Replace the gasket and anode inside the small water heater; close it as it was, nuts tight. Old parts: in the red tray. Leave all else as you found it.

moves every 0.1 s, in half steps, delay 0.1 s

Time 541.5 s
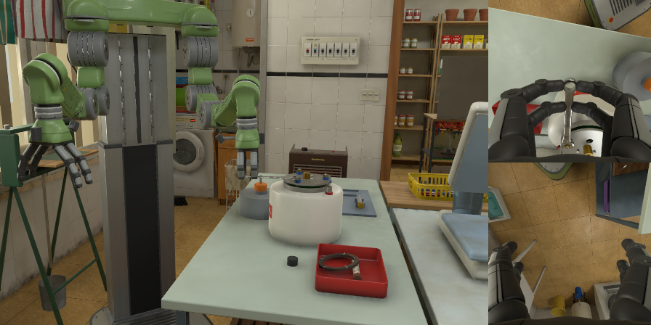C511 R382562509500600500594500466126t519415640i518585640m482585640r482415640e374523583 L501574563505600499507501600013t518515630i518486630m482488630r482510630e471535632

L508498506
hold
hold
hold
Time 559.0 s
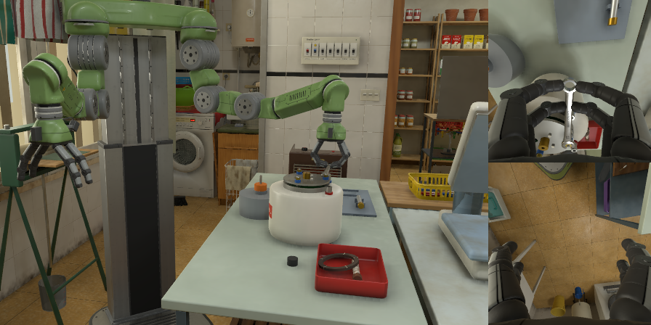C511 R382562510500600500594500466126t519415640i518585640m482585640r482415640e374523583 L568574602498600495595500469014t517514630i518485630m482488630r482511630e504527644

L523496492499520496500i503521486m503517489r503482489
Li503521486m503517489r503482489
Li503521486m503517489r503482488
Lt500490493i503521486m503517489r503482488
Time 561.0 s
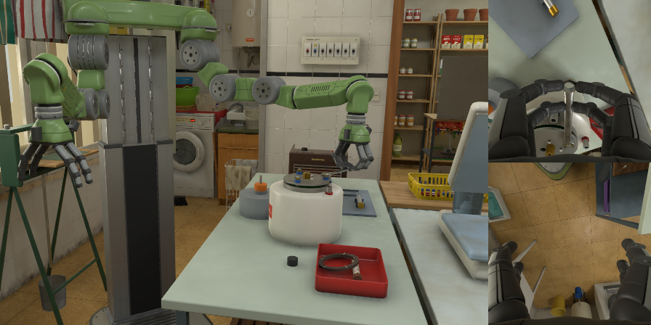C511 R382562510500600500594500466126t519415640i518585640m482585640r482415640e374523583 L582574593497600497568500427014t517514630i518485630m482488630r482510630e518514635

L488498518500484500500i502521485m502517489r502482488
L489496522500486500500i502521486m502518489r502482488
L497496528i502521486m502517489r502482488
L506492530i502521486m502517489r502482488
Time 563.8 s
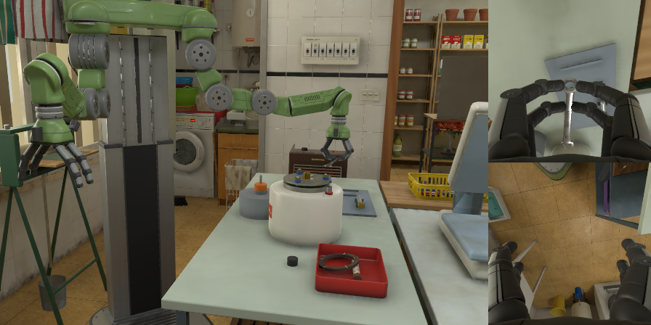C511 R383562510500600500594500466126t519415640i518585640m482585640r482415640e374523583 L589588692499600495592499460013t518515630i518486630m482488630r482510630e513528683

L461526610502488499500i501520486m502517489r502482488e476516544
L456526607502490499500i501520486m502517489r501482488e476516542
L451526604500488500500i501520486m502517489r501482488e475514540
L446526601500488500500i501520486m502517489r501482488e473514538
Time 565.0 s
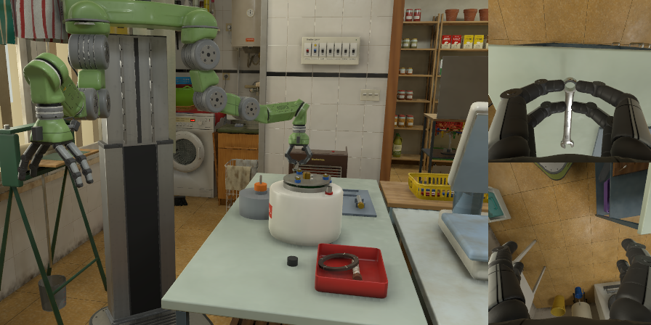C511 R383562510500600500594500466126t519415640i518585640m482585640r482415640e374523582 L558604747501600496598499481013t518515630i518485630m482488630r482510630e497536703

L493500506i501520487m501517489r501482488
Li501520487m501517489r501482488
Li501520487m501517489r501482488
Li501520487m501517489r501482488
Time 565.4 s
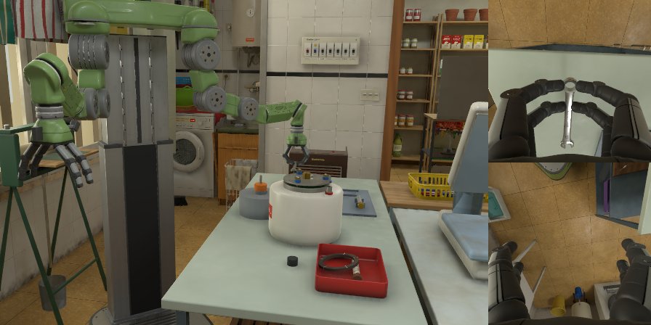C511 R383562510500600500594500466126t519415640i518585640m482585640r482415640e374523582 L557604748500600496598499482013t518515630i518486630m482488630r482510630e496536704

Li501520487m501517489r501482488
Li501520487m501517489r501482488
L498496499i501520487m501517489r501482488
Li501520487m501517489r501482488
Li501520487m501517489r501482488
Li501520487m501517489r501482488
Li501520487m501517489r501482488
L499508502i501520487m501517489r501482488
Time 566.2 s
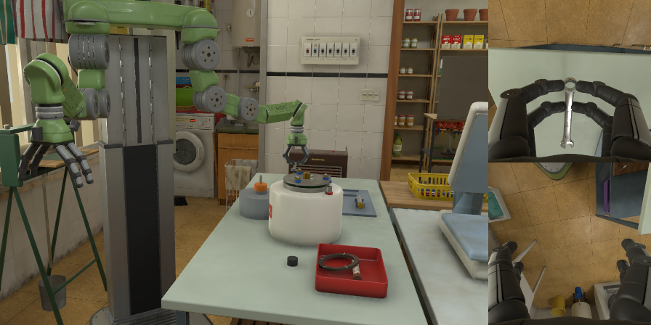C511 R383562510500600500594500466126t519415640i518585640m482585640r482415640e374523582 L557604748500600496598499482013t518515630i518486630m482488630r482510630e496536704

L500526506i501520487m501517489r501482488
L500538506i501520487m501517489r501482488
L499542502498500501500i501520487m501517489r501482488
L498542501i501520487m501517489r501482488
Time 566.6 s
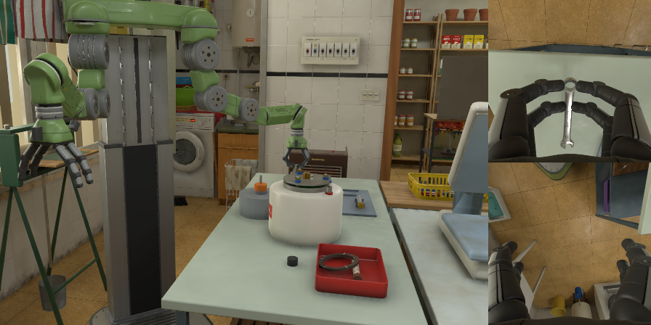C511 R383562510500600500594500466126t519415640i518585640m482585640r482415640e374523582 L558610749500600496598499482013t518515630i518486630m482488630r482510630e497538705

L496540501i501520487m501517489r501482488
L496534501i501520487m501517489r501482488
L496526501i501520487m501517489r501482488
L498516501i501520487m501517489r501482488
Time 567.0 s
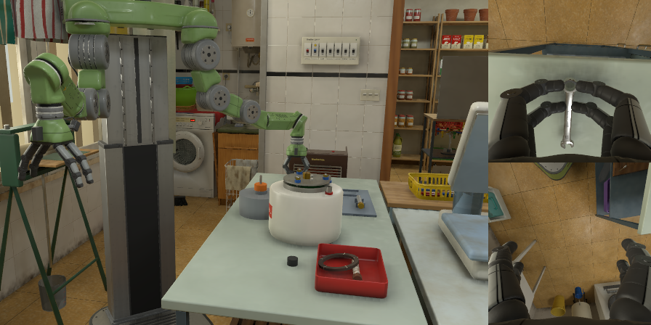C511 R383562510500600500594500466126t519415640i518585640m482585640r482415640e374523582 L557619749500600495598499482013t518515630i518486630m482488630r482510630e498540706

Li501520487m501517489r501482488
Li501520487m501517489r501482488
Li501520487m501517489r501482488
Li501520487m501517489r501482488
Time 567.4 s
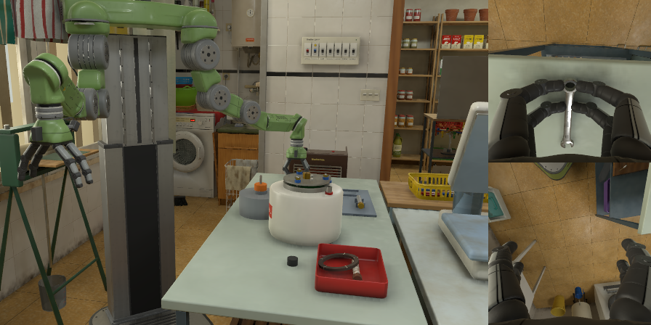C511 R383562510500600500594500466126t519415640i518585640m482585640r482415640e374523582 L558620749500600496598499482013t518515630i518485630m482488630r482510630e498540706

Lt500494497i501511494m501509495r501490494
Lt500501500i500501500m500501500r500499500
Li500499500m500499500r500501500
Lt500502500i500498500m500498500r500502500
Lt500502500i500498500m500497500r500503500
Lt500503500i500498500m500497500r500503500
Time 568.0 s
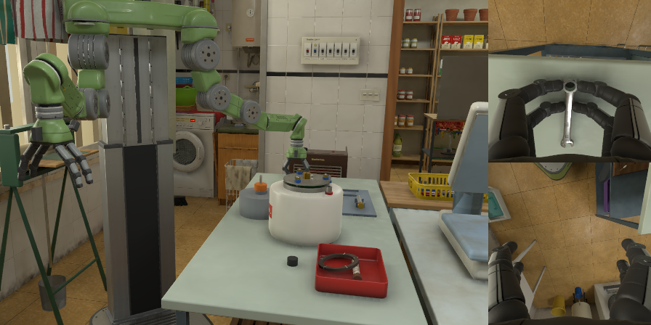C511 R383562510500600500594500466126t519415640i518585640m482585640r482415640e374523582 L557620749500600495598499482018t518517630i518484630m482486630r482512630e498540706

Lt500508501i500491500m500491500r500512500
Lt500509501i500490500r500510500
Lt500509501i500490501
Lt501506501i500493501
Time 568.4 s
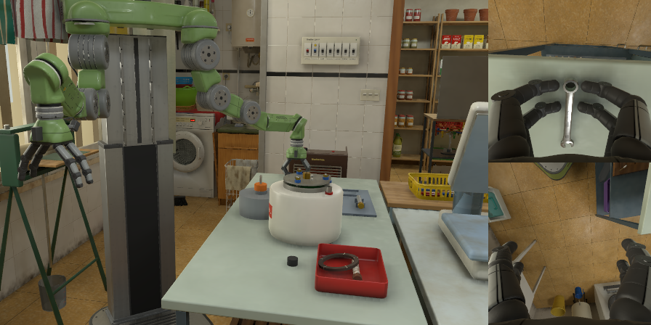C511 R383562510500600500594500466126t519415640i518585640m482585640r482415640e374523582 L557620749500600496598499482031t518524630i518477630m482479630r482521630e498540706

hold
hold
Lt500500501i500498502
Lt500496500i500502501
L496502501500500500500t500492498i500506498m500507497r500493497
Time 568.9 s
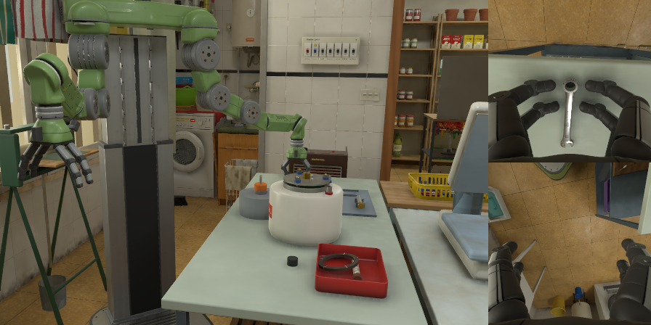C511 R383562510500600500594500466126t519415640i518585640m482585640r482415640e374523582 L558620749500600496598499482039t519528631i518473630m482477630r482523631e498540706

Lt500488496i500514495m500514494r500486494
L498490501t500486494i500519491m500520490r500480490
L500468500t500502502i500498503m500494503r500506503
L498446501t500507503r500512505
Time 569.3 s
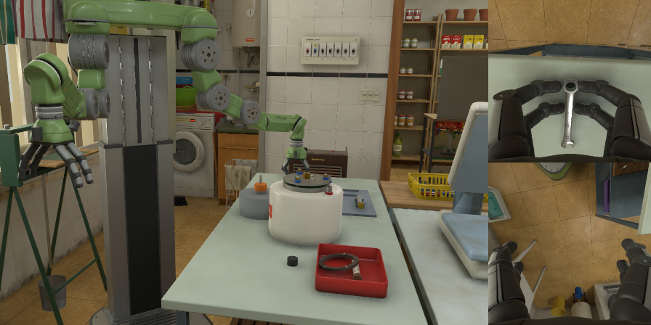C511 R383562510500600500594500466126t519415640i518585640m482585640r482415640e374523582 L557619749500600496598499482015t519516627i518485626m482492624r482508624e497540705

L498432501t499508503i500490505
L496434501t500503501i500496502
L498446501i500499500
L499466502
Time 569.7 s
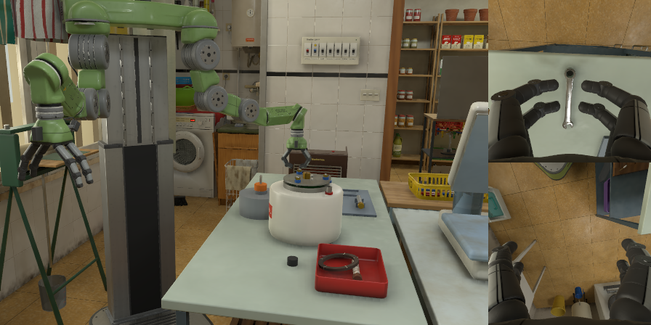C511 R383562510500600500594500466126t519415640i518585640m482585640r482415640e374523582 L557607749500600496598499482031t518523630i518477631m482478631r482522630e496537704

L498484501
hold
L498500501
hold
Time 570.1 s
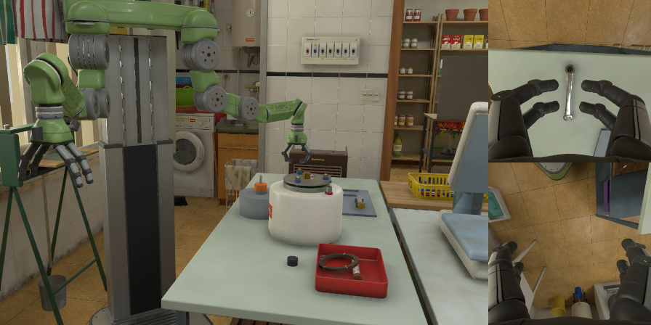C511 R383562510500600500594500466126t519415640i518585640m482585640r482415640e374523582 L557603749500600496598499482030t519523630i518477631m482477631r482523630e496536705

Lt500502502i500498502m500498502r500502502
Lt500512511i500488511m500487511r500513511
Lt500529517i500469517m500469517r500531517
Lt499540514i500461514m500461514r500539515
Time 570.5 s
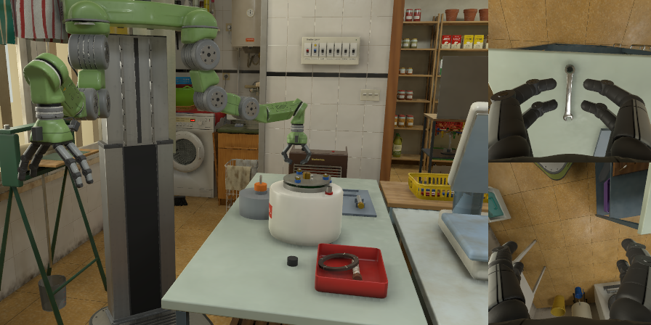C511 R383562510500600500594500466126t519415640i518585640m482585640r482415640e374523582 L557603749500600496598499482044t519530638i518470638m482470638r482530637e496536705

Lt499537506i500466506m500466506r500534507
Lt500523499
Lt500511498i500488498m500488498r500512498
hold
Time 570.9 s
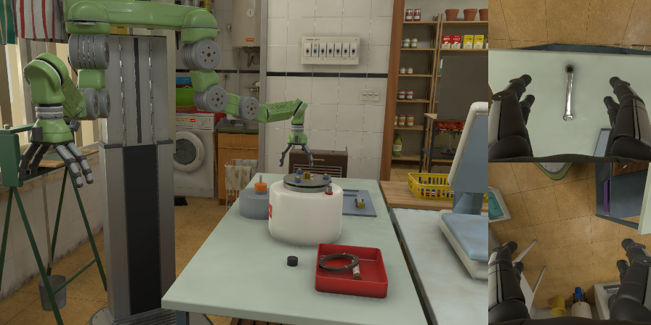C511 R383562510500600500594500466126t519415640i518585640m482585640r482415640e374523582 L557603749500600496598499482126t519573647i518430647m482430648r482570648e496536705

Li500496499
hold
L505492495500504500500t500491500i500506500m500506500r500495500
L516480481502506499500t500487500i500512500m500512500r500489500
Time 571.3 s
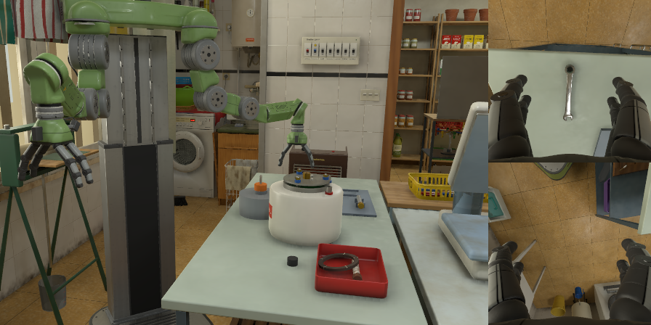C511 R383562510500600500594500466126t519415640i518585640m482585640r482415640e374523582 L558603748500600496598499481126t518572647i518428647m482428647r482573647e497535704

L531468467502510499500t500488500i500512500m500512500r500488500
L543458451500514500500t500492500i500511500m500511500r500489500
L551448441500518500500t500494500i500511500m500511500r500489500
L554442432502520499500t500495500i500512500m500511500r500489500
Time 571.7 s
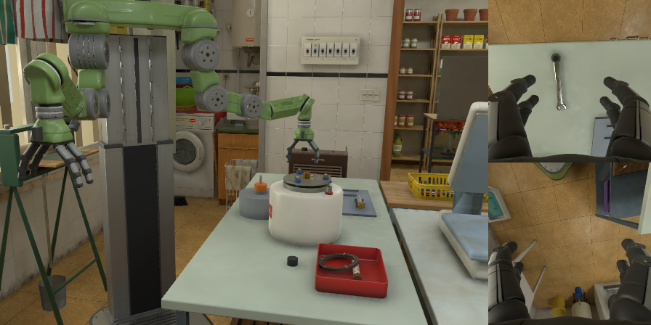C511 R383562510500600500594500466126t519415640i518585640m482585640r482415640e374523582 L567594739499600497596500471100t518558647i518443647m482443647r482558647e501532701

L553438426502520499500t500495500i500511500m500511500r500489500
L552438422500520500500t500494500i500511500m500511500r500489500
L549438419499520498500t500493500i500512500m500511500r500489500
L546438417501520498500t500492500i500512500m500512500r500489500
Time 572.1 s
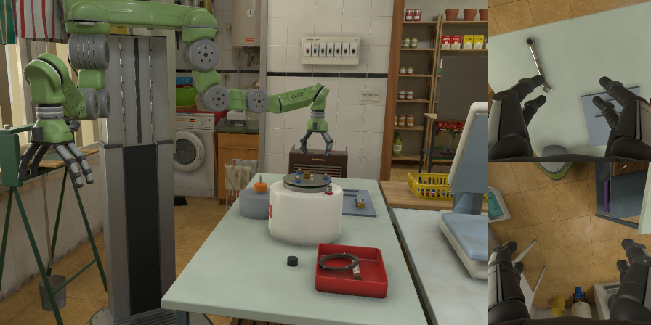C511 R383562510500600500594500466126t519415640i518585640m482585640r482415640e374523583 L578582722500600498590500457079t518551647i518456647m482456647r482545647e507526694

L542440416502520499500t500491500i500512500m500512500r500489500
L539440415500520500500t500491500i500512500m500512500r500488500
L534442417500520500500t500491500i500505500m500505500r500490500
L527448424500518500500t500490500i500505500m500505500r500494500
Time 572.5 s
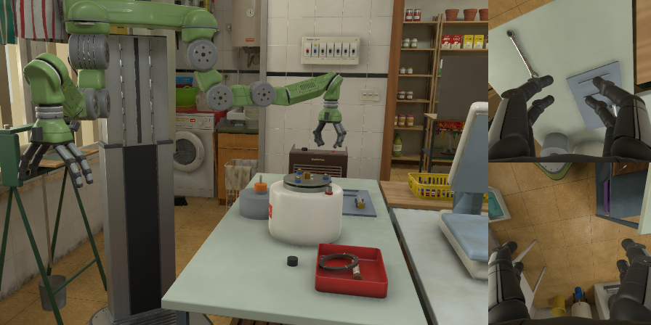C511 R383562510500600500594500466126t519415640i518585640m482585640r482415640e374523583 L587569704500600500583500444055t518540647i518469647m482469647r482532647e513518686

L520458437500514500500t500488500m500503500r500496500
L514466451499510498500t500497500i500507499m500507499r500494499
L507478471499506498500t500491497i500517495m500517495r500483495
L501490489t500498499i500501499m500502499r500499499
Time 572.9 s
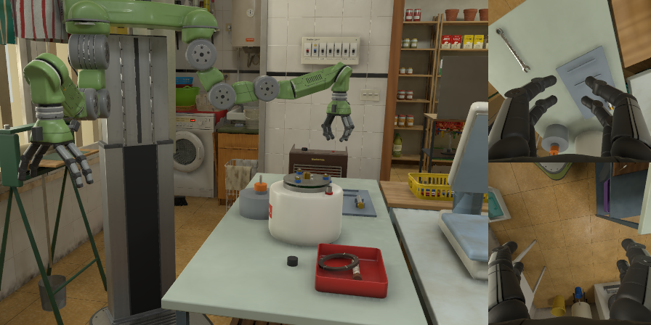C511 R383562509500600500594500466126t519415640i518585640m482585640r482415640e374523583 L591562693500600500578500438039t518531647i518476646m482476646r482524646e516514682

L498496499t500497500i500496501m500496501r500504501
hold
hold
Lr500502500 B499501497
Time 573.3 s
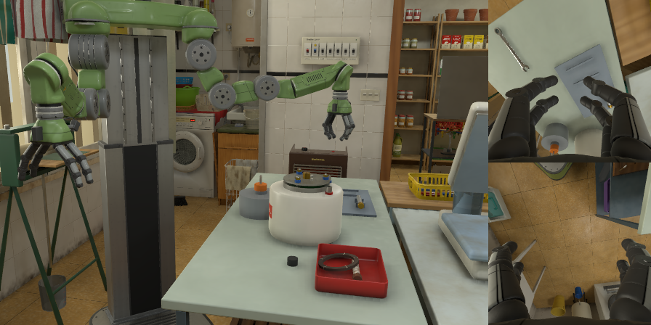C511 R383562510500600500594500466126t519415640i518585640m482585640r482415640e374523583 L591562692500600500578500438039t518528646i518473647m482473647r482527647e516514682

Li500499500 B495504489
B490509477
B484514464
B480518453
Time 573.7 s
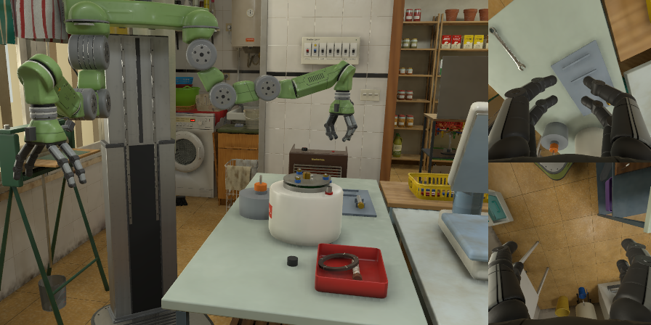C511 R374563515500600500592500460126t519415640i518585640m482585640r482415640e370523590 L594562685500600500574500433040t518528646i518472647m482472647r482528647e518514680

B476522443
B473526435
B470528429
B469529425
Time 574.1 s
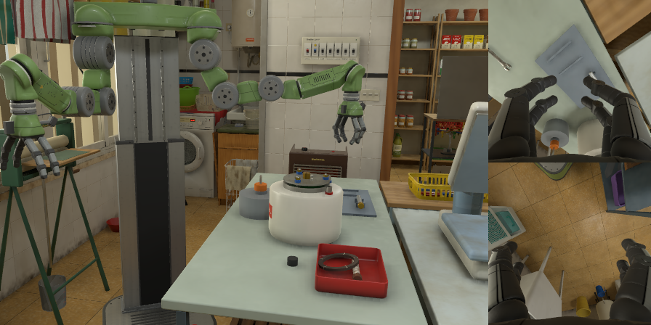C511 R351562539500600500583500444126t519415640i518585640m482585640r482415640e360523612 L598562665500600500560500420040t518528646i518472647m482472647r482528647e523514673

L500500500 B468531422
B468531422
B469530424
B471528428
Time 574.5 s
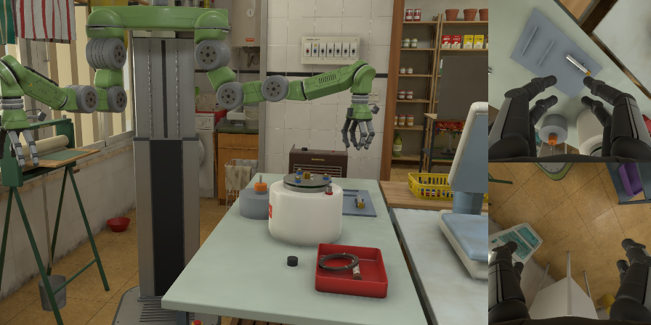C511 R328562572500600500568500426126t519415640i518585640m482585640r482415640e354523641 L598562638500600500540500408040t518528646i518472647m482472647r482528647e527514663

B473526435
B476522443
B480518453
B485514463
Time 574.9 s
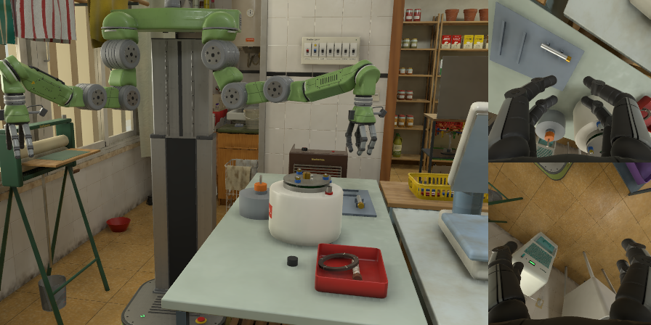C511 R318562600500600500554500416126t519415640i518585640m482585640r482415640e355523663 L595562618500600500524500403040t518528646i518472647m482472647r482528647e528514655

B490509475
B495504488
hold
hold
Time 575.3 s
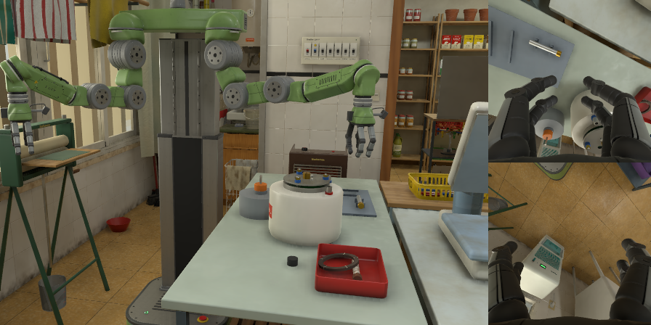C511 R315562608500600500550500413126t519415640i518585640m482585640r482415640e355523669 L593562612500600500519500402040t518528646i518472647m482472647r482528647e528514652

hold
hold
hold
L503512509501486498500
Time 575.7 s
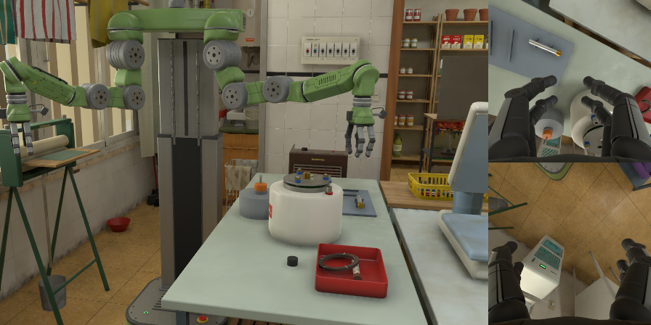C511 R315562608500600500550500413126t519415640i518585640m482585640r482415640e355523669 L592562612500600500519500402040t518528646i518472647m482472647r482528647e528514653

L505526513503470495500
L509542518506456495500
L511552522507444493500
L514560529508434491500
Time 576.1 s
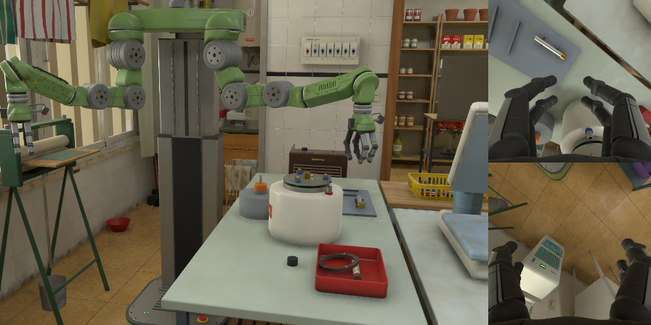C511 R315562608500600500550500413126t519415640i518585640m482585640r482415640e355523669 L595571616503600505548503412040t518528646i518472647m482472647r482528647e528520653

L516566533508430491500
L516568533508428491500
L517566531510428490500
L514560529508434491500
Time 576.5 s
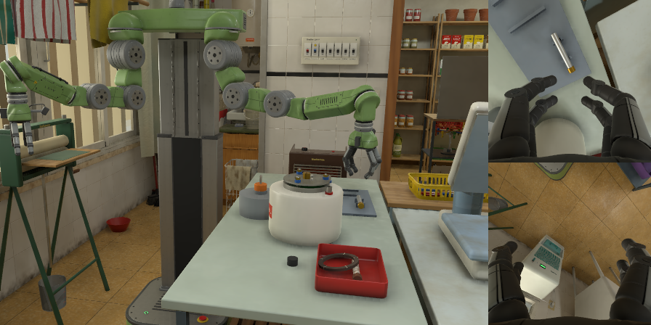C511 R315562608500600500550500413126t519415640i518585640m482585640r482415640e355523669 L599585623504599514586504449040t518528646i518472647m482472647r482528647e530528653

L510550524506444492500
L506538519505456493500
L505526513505468493500
L503512509502484497500
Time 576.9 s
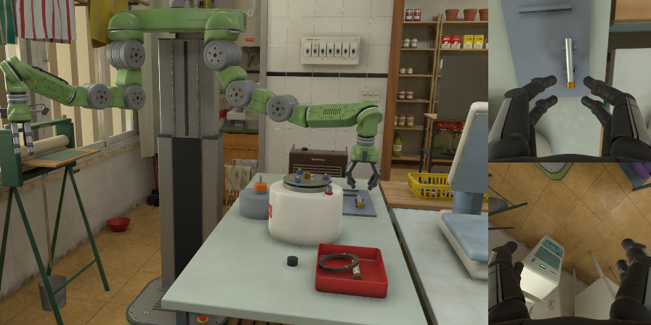C511 R315562608500600500550500413126t519415640i518585640m482585640r482415640e355523669 L601595626503598519598501481040t518528646i518472647m482472647r482528647e532531653

hold
L498498503
hold
L498500503
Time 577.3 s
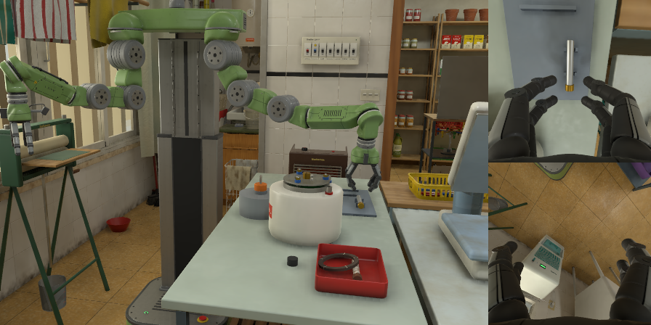C511 R315562608500600500550500413126t519415640i518585640m482585640r482415640e355523669 L601595627503598520598501482040t518528646i518472647m482472647r482528647e532531653

L500516507498498499500
L499534512
L499544512
L500544507
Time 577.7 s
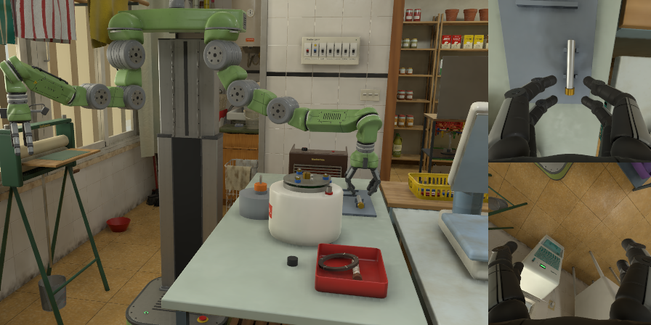C511 R315562608500600500550500413126t519415640i518585640m482585640r482415640e355523669 L601600628503598519599500483040t518528646i518472647m482472647r482528647e532532654

L499540502
L498534499
L497528501
L499522502
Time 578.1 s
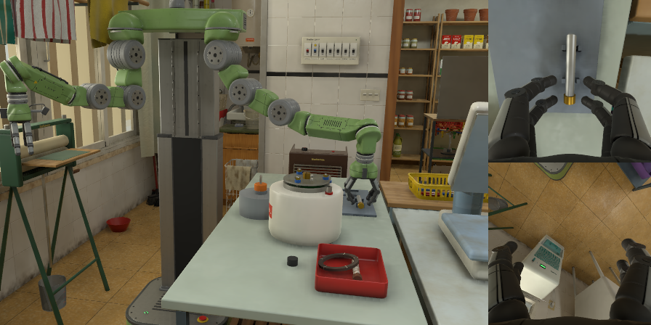C511 R315562608500600500550500413126t519415640i518585640m482585640r482415640e355523669 L601609628503598519599500483040t518528646i518472647m482472647r482528647e533534654

L498512503
hold
hold
Lm500505500r500495500
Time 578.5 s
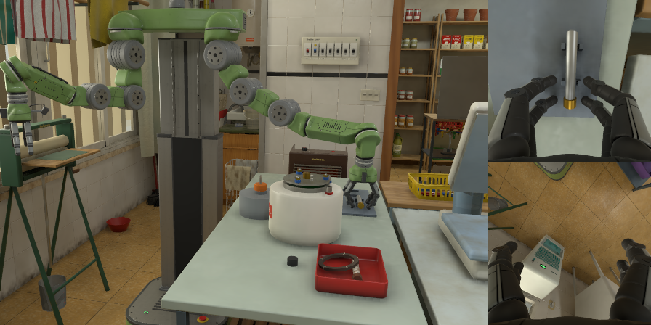C511 R315562608500600500550500413126t519415640i518585640m482585640r482415640e355523669 L601612628503598519599500483040t518528646i518472647m482472647r482528647e533534653

L499498502m500509498r500492499
Lm500509498r500491498
Lm500509498r500491498
Lm500509497r500491497
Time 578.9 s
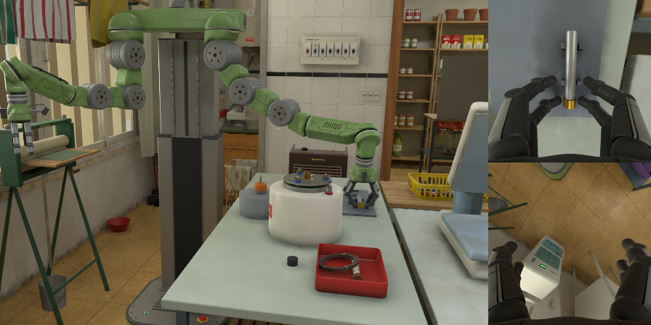C511 R315562608500600500550500413126t519415640i518585640m482585640r482415640e355523669 L601612628503598519599500483040t518528646i518472647m482480645r482520645e533534653

Lm500509497r500491497
Lm500508497r500491497
Lm500508497
hold
Lm500509497
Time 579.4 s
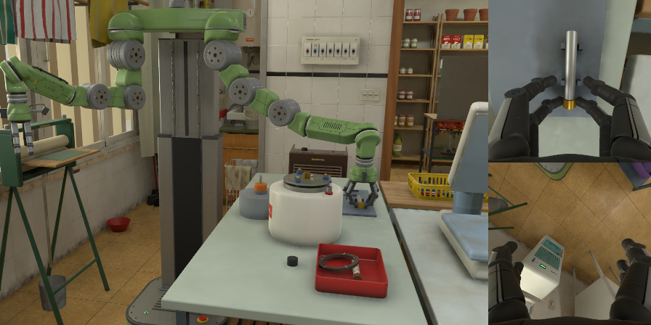C511 R315562608500600500550500413126t519415640i518585640m482585640r482415640e355523669 L601612628503598519599500483040t518528647i518472647m482484644r482517644e533534653

hold
hold
L500476507496500499500
L501454513492500502500
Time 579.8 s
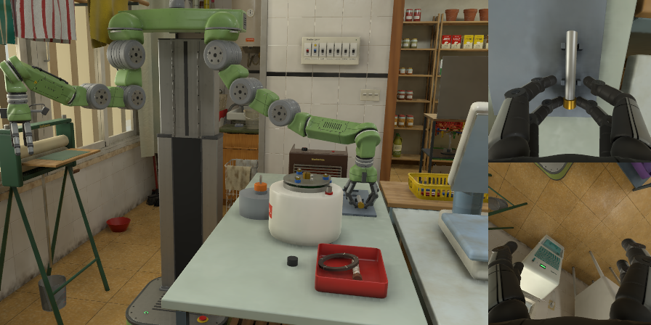C511 R315562608500600500550500413126t519415640i518585640m482585640r482415640e355523669 L601610629503598518599500483040t518528647i518472647m482484644r482517645e532535654

L500444522489500502500
L501444527486500502500
L503446534486500502500
L505448535486500502500
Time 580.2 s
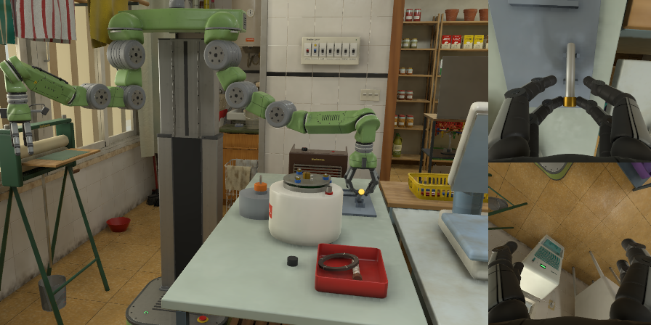C511 R315562608500600500550500413126t519415640i518585640m482585640r482415640e355523669 L602599633502600508599499483040t518528647i518472647m482484644r482517645e530536660

L505448535488500504500
L504446532489500502500
L503444524493500503500
L498440513496500502500
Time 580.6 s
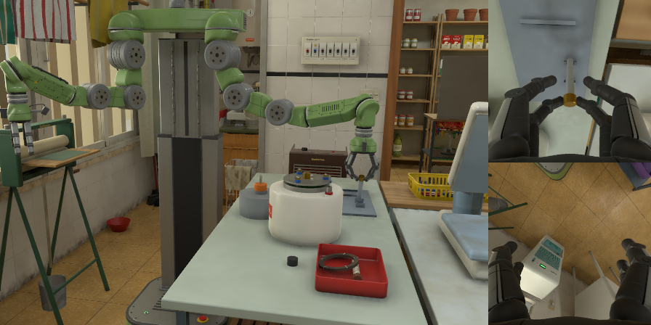C511 R315562608500600500550500413126t519415640i518585640m482585640r482415640e355523669 L603588639501600500599499483040t518528647i518472647m482485644r482517644e530534665

L494438501497496501500
L488442486497490501500
L475438463496480499500
L462434442493468500500
